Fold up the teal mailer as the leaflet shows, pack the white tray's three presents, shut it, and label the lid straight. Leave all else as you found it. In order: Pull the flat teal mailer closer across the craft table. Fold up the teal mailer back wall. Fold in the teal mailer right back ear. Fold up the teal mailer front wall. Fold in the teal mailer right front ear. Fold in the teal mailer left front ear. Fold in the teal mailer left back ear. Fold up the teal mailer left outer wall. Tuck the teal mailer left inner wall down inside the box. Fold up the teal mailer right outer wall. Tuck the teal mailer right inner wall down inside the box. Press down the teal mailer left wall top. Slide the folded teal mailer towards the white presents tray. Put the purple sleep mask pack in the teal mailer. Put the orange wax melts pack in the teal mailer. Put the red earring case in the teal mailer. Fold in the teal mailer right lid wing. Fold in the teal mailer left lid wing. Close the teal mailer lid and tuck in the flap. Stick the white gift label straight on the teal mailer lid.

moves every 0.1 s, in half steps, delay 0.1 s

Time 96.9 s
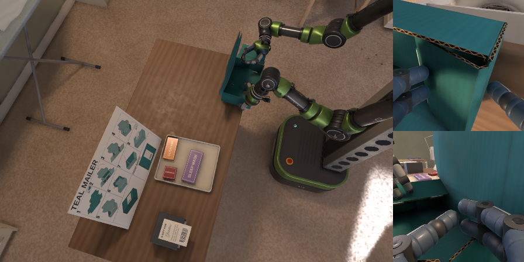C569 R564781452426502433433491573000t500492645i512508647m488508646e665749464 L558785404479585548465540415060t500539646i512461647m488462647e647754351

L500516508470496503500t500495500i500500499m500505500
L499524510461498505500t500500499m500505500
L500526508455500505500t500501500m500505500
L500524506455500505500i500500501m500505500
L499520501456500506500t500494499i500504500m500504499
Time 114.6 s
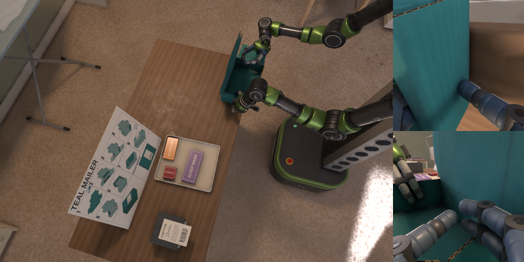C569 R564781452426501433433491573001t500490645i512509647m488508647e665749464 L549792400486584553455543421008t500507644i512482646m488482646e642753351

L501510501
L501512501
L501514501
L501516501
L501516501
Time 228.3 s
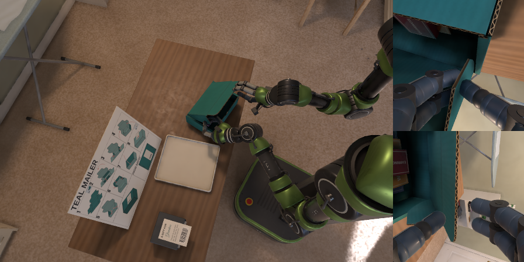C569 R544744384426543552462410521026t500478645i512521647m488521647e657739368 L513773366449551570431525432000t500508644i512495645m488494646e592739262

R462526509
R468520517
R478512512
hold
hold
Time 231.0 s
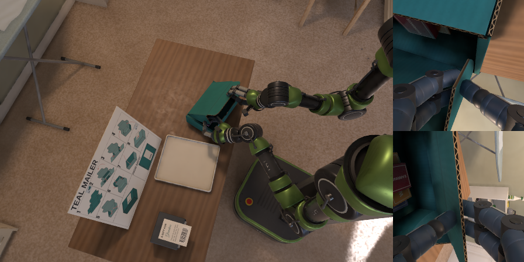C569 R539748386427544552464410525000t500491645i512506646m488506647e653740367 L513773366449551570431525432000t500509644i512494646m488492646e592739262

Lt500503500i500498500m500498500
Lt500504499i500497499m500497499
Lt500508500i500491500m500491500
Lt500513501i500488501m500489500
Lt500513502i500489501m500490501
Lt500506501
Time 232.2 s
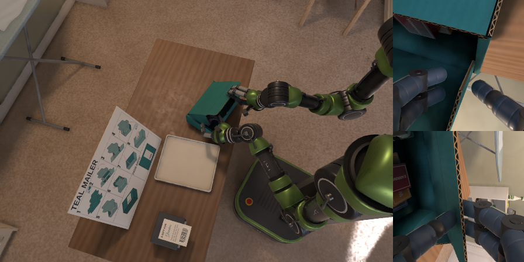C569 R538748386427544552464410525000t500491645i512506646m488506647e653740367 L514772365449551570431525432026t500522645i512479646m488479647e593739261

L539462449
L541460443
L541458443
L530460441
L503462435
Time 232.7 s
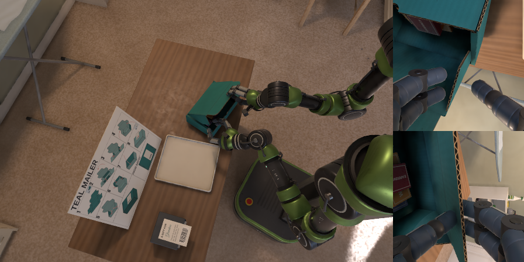C569 R539748386427544552464410525000t500491645i512506646m488506647e653740367 L521765354449551570431525432026t500522645i512479646m488479647e597737249

L483468439
L481478456
L489490476
hold
hold
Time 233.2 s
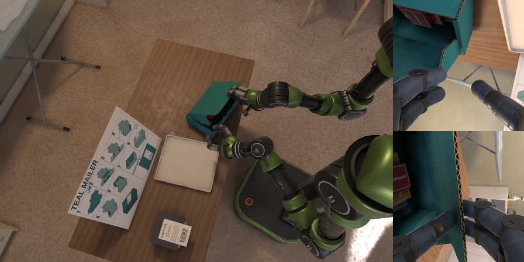C569 R539748386427544552464410525000t500491645i512506646m488506647e653740367 L519761347449551570431525432026t500522645i512479646m488479647e602735246

Rt500513495m500487494
hold
L501498499
L497500500499502499500t500497500i500503500m500503500
L462508515492510490500t500495500i500504500m500505500
L421516531484520482500i500504500m500505500
L385522544479528476500t500495500i500504500m500505500
R500500500 L367524552475532471500t500495500i500504500m500505500
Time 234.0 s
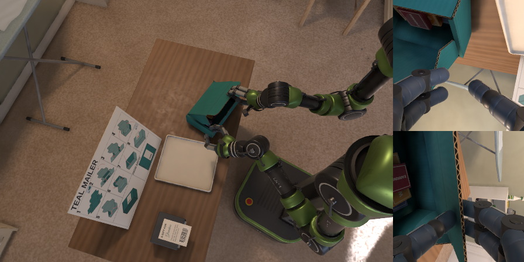C569 R539747386427544552464410525000t500491645i512506646m488506647e653740367 L512763349456557570429525435018t500518645i512483646m488483647e600738257

L364524560473534470500t500495500i500504500m500505500
L372526573473536470500t500495500i500504500m500505500
L393526592473536470500i500504500
L416528610473536470500t500498499i500501499m500502499
L447528627470536470500t500493497i500505498m500506498
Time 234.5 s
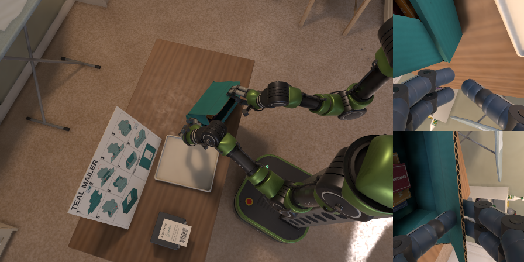C569 R539747386427544552464410525000t500491645i512506646m488506647e653740367 L489769363485574565420530448005t500511645i512489646m488490647e573738284

L475528637470536470500t500499500i500501500m500501500
L500528643470536470500t500496499i500503500m500503499
L520530642472536469500t500494498i500505499m500505498
L543538631473536470500t500502501i500500501m500498501
L562546613473534470500
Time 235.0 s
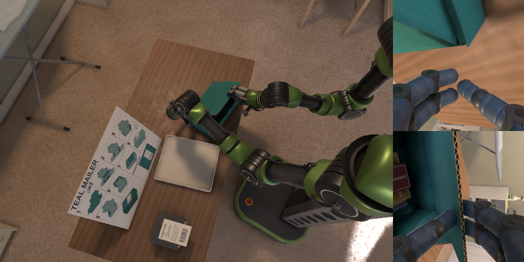C569 R539747386427544552464410525000t500491645i512506646m488506647e653740367 L486776390516586549416538461000t500505643i512493645m488495645e551724310

L573546580476530473500
L572540549481524480500
L553528522488516486500
hold
L513504501
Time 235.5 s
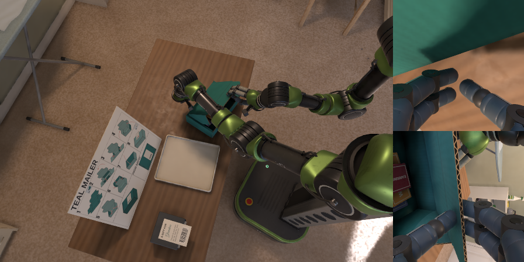C569 R539748386427544552464410525000t500491645i512506646m488506647e653740367 L498784403536587532416546470002t500510645i512491647m488491647e546714323

hold
hold
R507504498512500516500
R513506498523502534500
R515510498534502549500
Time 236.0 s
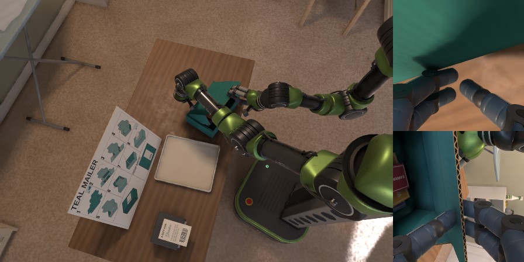C569 R539748386425537554470407521000t500491645i512506646m488506647e657739367 L499784403537587532417547470002t500510645i512491647m488491647e546714323

R514510499538500556500
R511512497541500559500
R508516494541498559500i500488494m500485492
R508520491541498559500
R508526491540498558500
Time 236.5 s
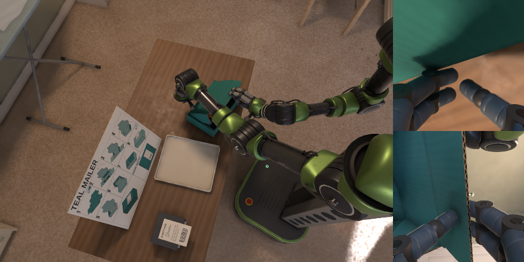C569 R541749387420492559506400495000t500491645i512508647m488508648e671736372 L499784403537587532417547470002t500510645i512491647m488491647e546714323

R508534488539498555500
R507544490533496547500t500511495i500484492m500482491
R502552491518496525500
R494558497499496499500
R486560506485498478500
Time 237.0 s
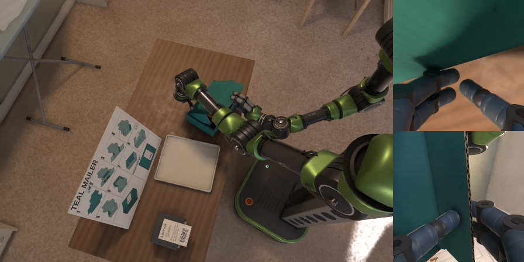C569 R542757385425463554530407478000t500493644i512508647m488508648e669736373 L499784403537587532416546470001t500510645i512494646m488491647e546713323

R477556514477500469500 L503498497i500496501
R477540514482500473500 L507482495i500495502
R483522509486500482500i500488495m500484493 L511462494i500494502
R492510503 L522448488i500494502
Rt500514494i500490496m500486494 L534444477i500493503
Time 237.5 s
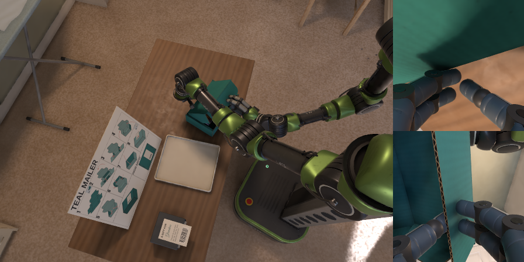C569 R538764387420479557517402488000t500489646i512506645m488506646e668737371 L500780403537587532417546470001t500510645i512494645m488491647e547715322

L542444471i500493503
L545448468i500494502
L545450468i500494502
L542452468499502499500
L533466476
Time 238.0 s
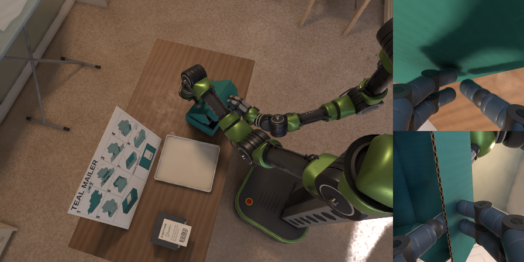C569 R539764387420480557517402488000t500489646i512506645m488506646e668737371 L507769397537587532416546470002t500510645i512490647m488491647e554722316

hold
Rt500515493 Li500496501
L507498495
hold
hold
R496504507497498492500t500512495i500493498m500490496 L496500504500498500500i500497502
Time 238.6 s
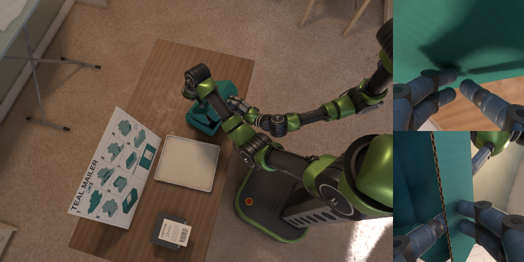C569 R539765387420480557517402488000t500489646i512506645m488506646e668737371 L510767396537587531416546471002t500510645i512490647m488491647e555723315

R496508513492496488500t500504498i500497499m500496498 L491500510500496500500
R496510513486496479500t500499500i500501500m500501500 L491502510
R498514509482498473500t500498500i500502500m500502500 L495502506500496500500i500497501
R499514504479500467500t500497500i500504500m500503500
R500516500476500464500t500496500i500504500m500504500 L504500498
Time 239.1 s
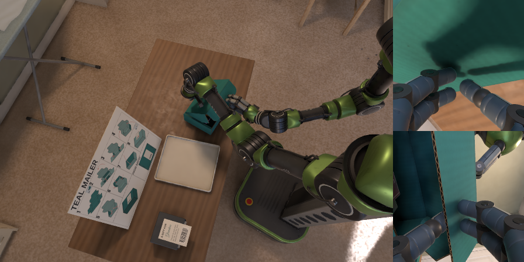C569 R538767389418494556504400496006t500486646i512509646m488509647e669737370 L508767397537587532417546469003t500510645i512489647m488491647e554722316

R501518496473500462500t500491499i500510500m500511499 L507502495i500499500
R503522494471500458500t500494499i500510500m500511499 L508504494
R504524493470498456500t500497499i500509500m500509499 L510508492
R504524493470498456500i500505501m500502500 L512512490i500499500
R505526491473498459500t500501500m500499500 L515514489i500500501
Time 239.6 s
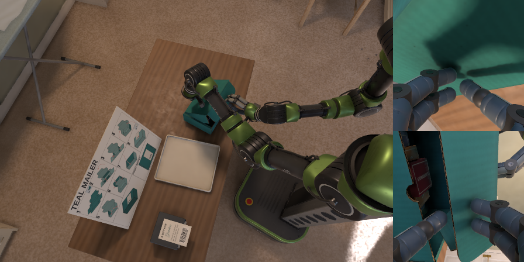C569 R539772389420526555479403514025t500480645i512522646m488521646e666737368 L509768396536587532417546468003t500510645i512490647m488491647e555723315

R507530490476498464500 L515516489i500500501
R508532488480498471500i500500501m500498500 L515518489i500499501
R509534490483500477500i500499501 L515518489
R509530490488500484500 L515520489
R512526490492500488500i500501500m500501500 L514520491
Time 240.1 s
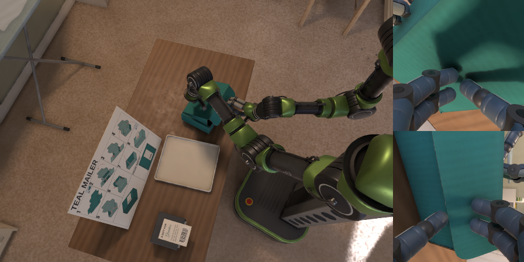C569 R541779387427546550462411526022t500480646i512521646m488519646e662738367 L512771395536587532417546469002t500510645i512491647m488491647e557725313

R519514485t500505498i500498499m500498499 L515520489i500499500
R526502480t500508497i500495499m500495499 L515522489
R533494476t500507498i500496499 L518524486t500501501i500501500
R534488474t500506498i500496499 L521526486i500501500
R534486474t500495502i500501501m500503501 L521526486t500503502
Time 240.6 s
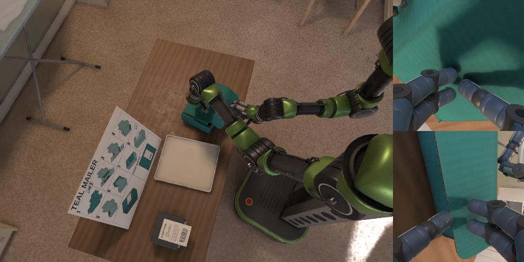C569 R546780384429550549459413528013t500485644i512517645m488514645e665738368 L514775393536587532417546469000t500507644i512490647m488491647e559727311

R534486474t500493502 L519524488t500505502
R526490480t500494502 L514522491t500505502
L512520492
L510516492t500505502
Rt500501500 L510516492
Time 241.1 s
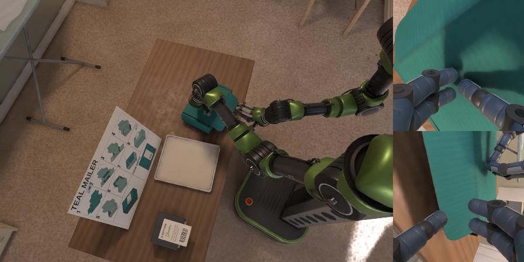C569 R550779381428550549459413528021t500480646i512519646m488518646e669737369 L516777392536587533417546469000t500507644i512491647m488491647e561728309

Lt500508503
hold
Lt500510504
Lt500511505
Lt500512505
Lt500513505
Rt500496500i500504500m500505500 L508512497t500513505
R511498494 L506496497t500514505
R522494488 L500480500
